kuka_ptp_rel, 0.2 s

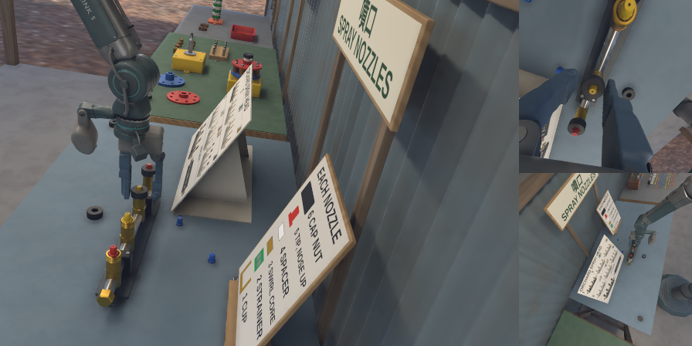R joints 23 61 85 0 34 -106, 598 -238 919, -1 1 -100, -99 12 1, 44. Torso joints 373. Base. Camera 580 -1077 1460, 29 83 -48, 96 -24 16

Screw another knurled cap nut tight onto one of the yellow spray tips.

PTP_REL {A1 0.47, A2 0.34, A3 -0.92, A4 -0.70, A5 0.39, A6 -24.12}
